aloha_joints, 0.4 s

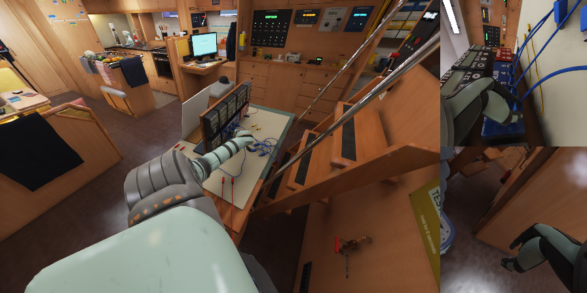R joints -27 31 -25 74 12 1 12, 132 -339 610, 0 0 -100, 99 17 0, 13, tips 13 22 105, 13 57 105, 6 37 62. L joints 17 38 8 67 -2 -80 57, 418 672 907, -32 56 -77, -68 -70 -23, 5, tips 8 -26 104, 14 -49 106, 5 -38 53. Torso joints 352. Base. Head 62 42. Camera 47 75 1489, 33 66 -68, 88 -47 -3
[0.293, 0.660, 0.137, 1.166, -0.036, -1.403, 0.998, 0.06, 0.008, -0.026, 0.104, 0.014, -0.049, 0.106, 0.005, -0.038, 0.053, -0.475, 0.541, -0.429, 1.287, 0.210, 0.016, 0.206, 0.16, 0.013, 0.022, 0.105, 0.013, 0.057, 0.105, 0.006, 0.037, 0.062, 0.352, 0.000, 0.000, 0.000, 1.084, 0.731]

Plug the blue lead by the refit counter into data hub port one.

[0.279, 0.667, 0.142, 1.179, -0.026, -1.389, 0.990, 0.00, 0.011, -0.035, 0.102, 0.015, -0.041, 0.103, 0.005, -0.038, 0.053, -0.476, 0.541, -0.429, 1.287, 0.209, 0.016, 0.205, 0.16, 0.013, 0.021, 0.105, 0.013, 0.057, 0.106, 0.006, 0.037, 0.062, 0.352, 0.000, 0.000, 0.000, 1.084, 0.731]
